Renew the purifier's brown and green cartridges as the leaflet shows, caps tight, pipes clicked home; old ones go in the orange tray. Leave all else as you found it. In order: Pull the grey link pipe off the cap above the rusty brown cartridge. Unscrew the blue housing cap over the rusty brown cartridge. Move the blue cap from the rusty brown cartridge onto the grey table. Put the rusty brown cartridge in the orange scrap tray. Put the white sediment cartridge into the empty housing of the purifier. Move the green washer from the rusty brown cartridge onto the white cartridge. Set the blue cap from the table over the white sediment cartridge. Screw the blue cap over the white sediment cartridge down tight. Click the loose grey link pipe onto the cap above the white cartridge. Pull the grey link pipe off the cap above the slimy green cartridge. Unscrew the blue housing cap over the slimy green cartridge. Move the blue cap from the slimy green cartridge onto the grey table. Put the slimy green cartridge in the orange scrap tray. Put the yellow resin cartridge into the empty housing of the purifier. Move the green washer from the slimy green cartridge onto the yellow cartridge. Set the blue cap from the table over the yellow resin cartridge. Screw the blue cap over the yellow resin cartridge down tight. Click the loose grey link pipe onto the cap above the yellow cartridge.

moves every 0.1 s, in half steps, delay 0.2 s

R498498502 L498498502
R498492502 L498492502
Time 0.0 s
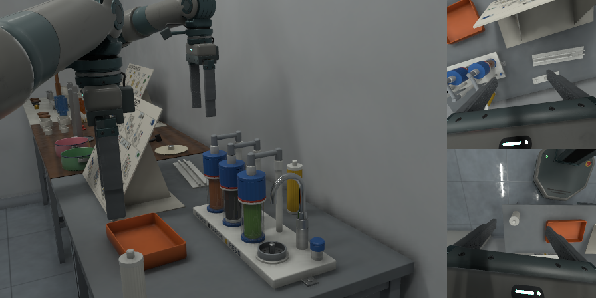C515 R454564414500600500470500595128e432516335 L484558550500600500470500595128e418504602

R498478502e504482502 L498480502e502484498
R498460502e502462502 L498460502e502464498
R496444502e502448502 L496444502e502450498
R496436502e504444502 L496436502e502446496
R496438502e504444502 L496438502e502448496
R498448500e504448502 L498448500e504450498
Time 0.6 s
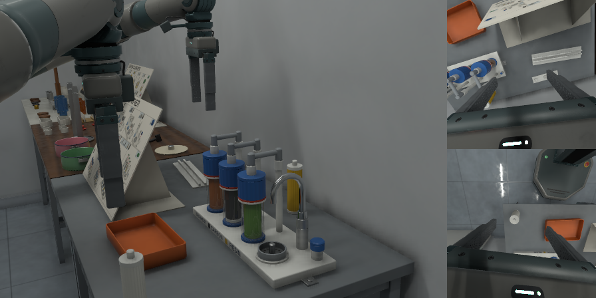C515 R454557414500600500470500595128e432509335 L484551551500600500470500595128e418497602

R498464500e502456500 L498464500e504462500
Le504478498
L498494502
hold
hold
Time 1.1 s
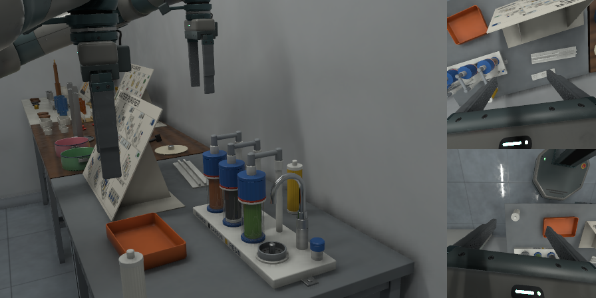C515 R454549414500600500470500595128e432501335 L484543550500600500470500595128e418490602

hold
hold
B501496497
B502484487
B504469475
B506456465
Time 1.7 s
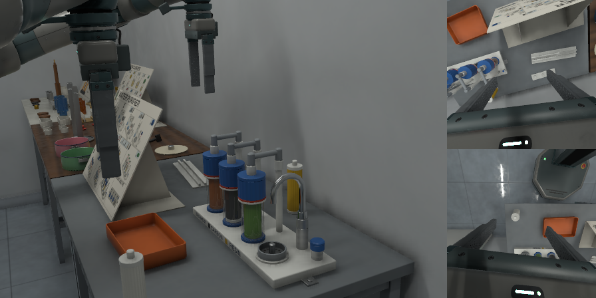C515 R454549412500600500471500596128e431501330 L485543549500600500471500596128e421490598

B507450460
B506451462
B505461469
B504476480
hold
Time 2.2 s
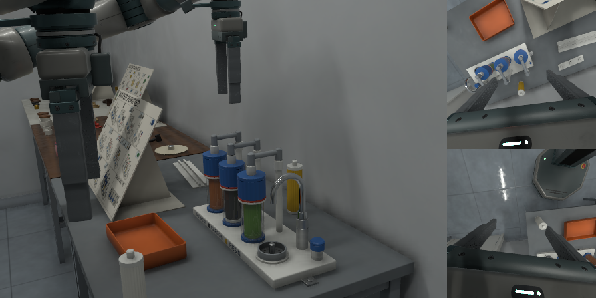C515 R455550373499600501484499599128e420502297 L504543504499600501484499599128e446489563

hold
hold
hold
hold
hold
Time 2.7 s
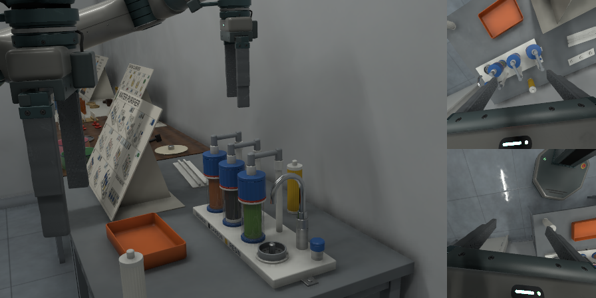C515 R454548370500600500486500599128e419501294 L506543501500600500486500599128e448490561

hold
hold
hold
hold
hold
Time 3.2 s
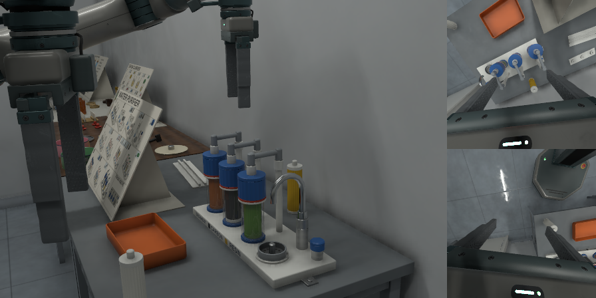C515 R454549369500600500486500599128e419501294 L506543499500600500486500599128e448490560

R501498510500506500500 L493498508
R504498526500512500495 L487500521500500500493
R509498546500522500500 L479502541
R514498563500532500492 L468504560500500500491
R519496573500540500500 L457506581
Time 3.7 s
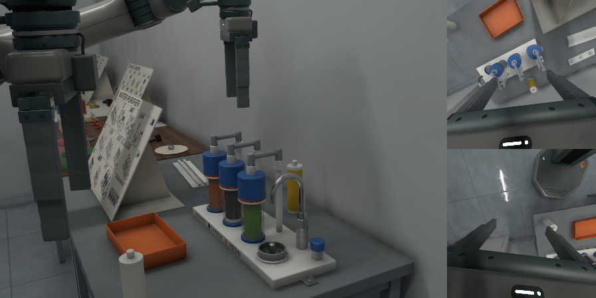C515 R455549371500600500490500600123e422500296 L505543500500600500486500599121e447490563

R521496581500544500496 L446506598500500500491
R521496585500546500500e570450560 L439506608e432514590
R519498587500546498496 L435506614498500500491e426516591
R521498587500546498500 L435508616e417514589
R521498585502546498495 L435508616500500500492e417520583
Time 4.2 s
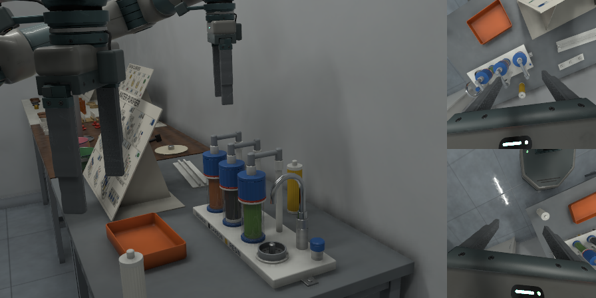C515 R459549386499600500520500598110e437490307 L496545519500600500486500599095e435493580

R521498585502546500500 L435508616e415522578
R521498583502546500496 L435508616500500502492e414524572
R521498585500546500500 L433508616
R521498585500546498496 L435512616500500502493
R523498585502546498500 L435516612
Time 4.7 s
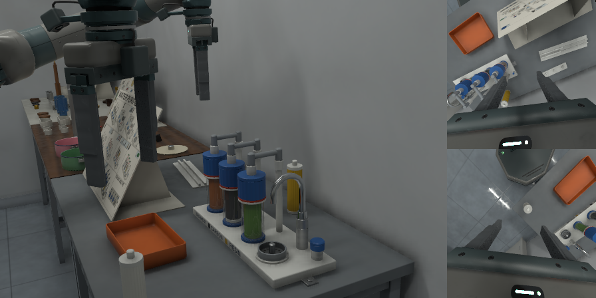C515 R464549404499600500552501586101e449481323 L482547543501600500486500599079e415497598

R523498583502546498496 L439522608502500500493
R523498581502546500500e539470580 L448530591
R521498583502546500496 L460536571
R521498583502546500500 L475536544
R523500583502546498495 L485530521500506502500
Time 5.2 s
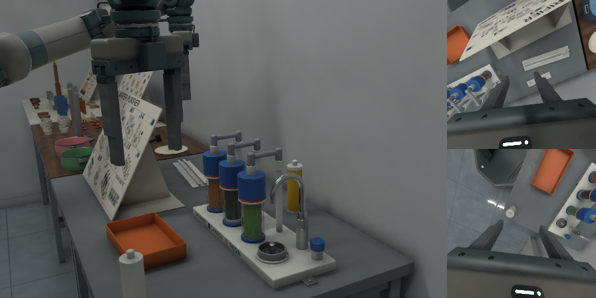C515 R470549422500600500577501563089e459474340 L470552566501600500486500599065e397504608

R523500581500546498500 L492518506500544502500
R523500581500546498496 L496506500500588500500e500502500
R521498581502546500500e521478587 L498498498500622500500
R521498581502546500496 L498496498500636498500
R521496583502546498500 L498496498500640498500
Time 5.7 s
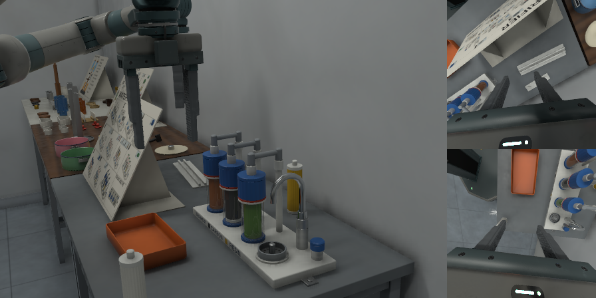C515 R475549440500600499594501534080e465469359 L468557570500600500516500599065e394506610

R523498581500546498496 L498498498500640500500
R523498583500546498500 L498498498500640500500
R523498583502546500495 L498498498500640500500e508504498
R521498581502546500500 L498498496500640498500
R521498581502546498496 L498498496500640498500
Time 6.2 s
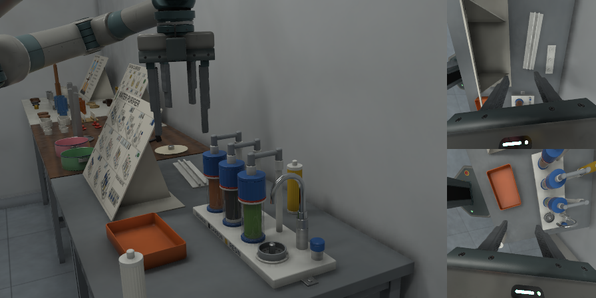C515 R480549458500600499600500500067e468466377 L468557570499600499592501538065e395508610

R521498581502546498500e500494590 L498496496500640498500
R523498581502546498496e498496592 L498498498500640500500e506502498
R523498581502546498500e498500592 L500496498500640500500
R523498583502546498495e496504592 L500496498500640500500
R521500581500546498500 L498496498500640498500
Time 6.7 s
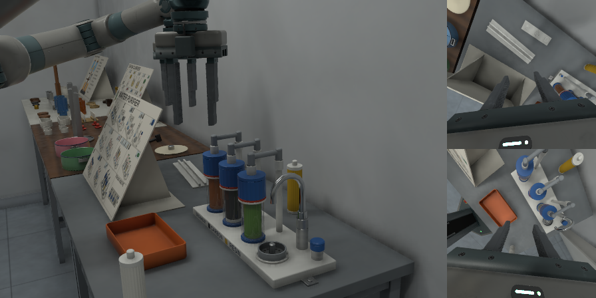C515 R485549475499600499594500467059e468464396 L468557570499600500581500441065e395509610

R521500583500544500497 L498498498500632498500
R521498585502544500500 L498498498500594498500
R523498587502544498496 L498498498500552500500
R525500587502544498500 L498498496
R525504587500542498496
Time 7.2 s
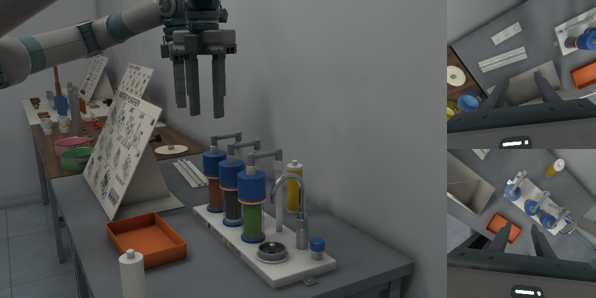C515 R490549494499600499578501438047e466467415 L468557570500600500505500400065e396510610

R521510581502542498500
R516514571502542498497
R515520555502540498500
R513524543500534498500
R508528528500524498500
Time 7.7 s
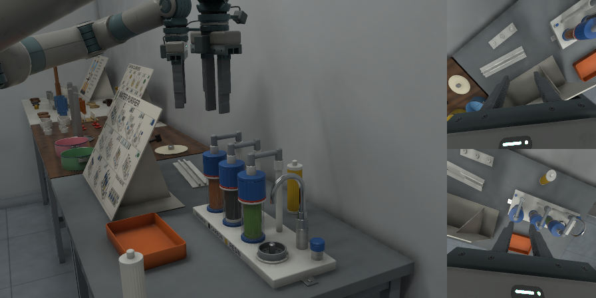C515 R495551511499600500555500416040e463473434 L468557570500600500500500400065e396510610

R503524518
R500516506
hold
hold
hold
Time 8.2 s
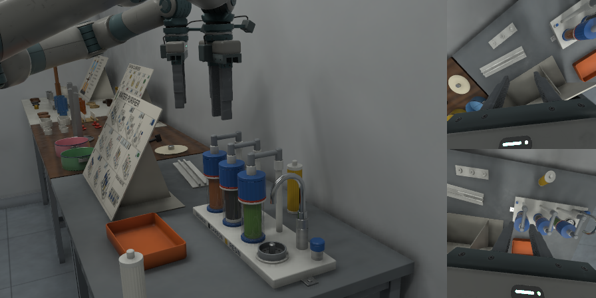C515 R497556516500600499543499410040e462477439 L468557570500600500500500400065e396510610

hold
hold
R496498496 L498496498
R496496494 L496494496
hold
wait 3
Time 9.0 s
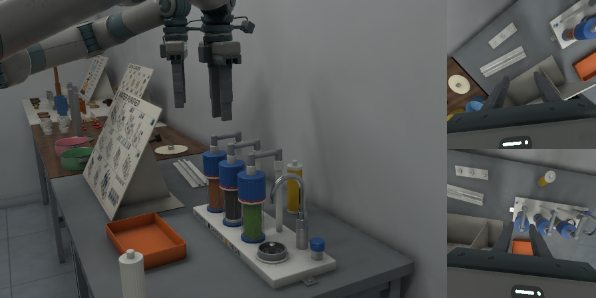C515 R497556516500600500543500410040e462477438 L468556570500600500500500400065e396510610

R504506496502500502490
R510516495
R512536493
R508552496
R502558496
R498556498e507528512
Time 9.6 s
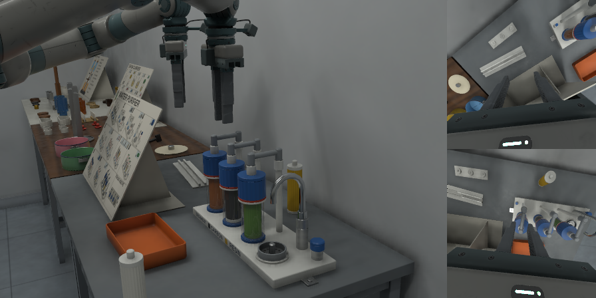C515 R498559516499600500543501410030e464480438 L468556570500600500500500400065e396510610

R498544498
R498532498
R498518496
hold
hold
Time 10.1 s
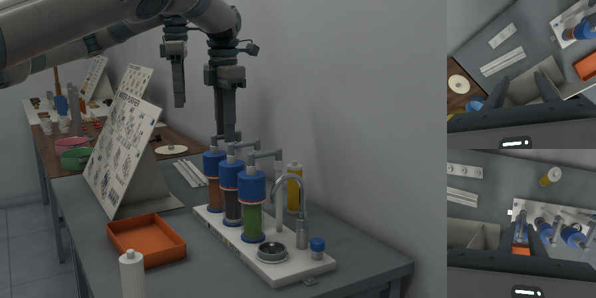C515 R498570516499600500543501410030e465484439 L467556570500600500500500400065e396510610

R498498498500500500470
hold
hold
hold
hold
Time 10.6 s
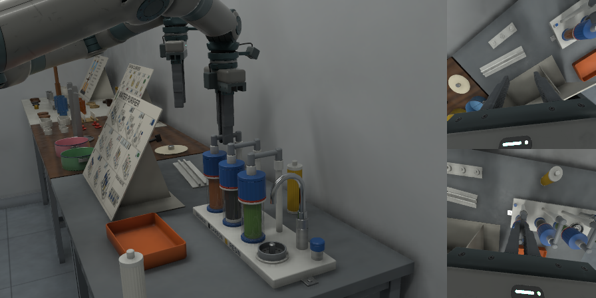C515 R499571516499600500543501410009e465484439 L467556570500600500500500400065e396510610

hold
R498492496
R498484496
R498478496
R498470496
R498468498
R498462498
R498450496
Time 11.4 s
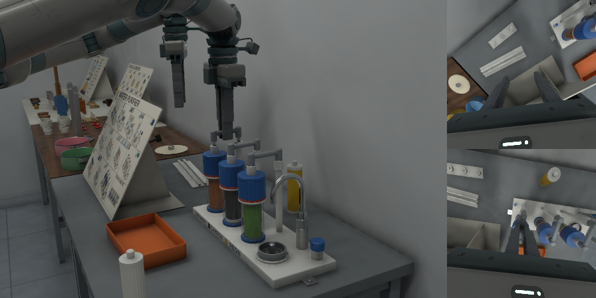C515 R499567515499600500543501410009e464482438 L467556570500600500500500400065e396510610

R499438490 L500498496
R508434467 L501498488500502500500
R516440441 L506498476500504500500
R528454408 L515498455500508500500
R535466386 L526498432502514500500
